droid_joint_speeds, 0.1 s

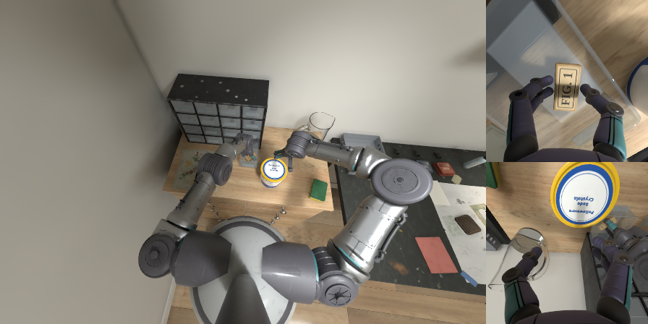R joints 130 29 50 107 -81 -57 -28, 383 -117 1008, 34 0 -94, -13 99 -4, 58, tips 0 -35 96, 8 34 97, -8 35 97. L joints 94 -16 7 39 2 -42 60, 466 16 838, 18 -18 -97, -71 -71 0, 30, tips 0 21 96, 8 -21 96, -8 -20 96. Torso joints 339. Camera 45 7 1560, 47 5 -88, 12 -99 0

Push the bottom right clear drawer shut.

[0.00, 0.00, 0.00, 0.00, 0.00, 0.00, 0.00, 0.30, 0.000, 0.000, 0.000, 0.000, 0.000, 0.000, 0.000, 0.000, 0.000, 0.65, 0.02, 0.11, 0.56, 0.09, -0.06, 0.01, 0.63, 0.000, 0.000, 0.000, 0.000, 0.000, 0.000, 0.000, 0.000, 0.000, 0.000]
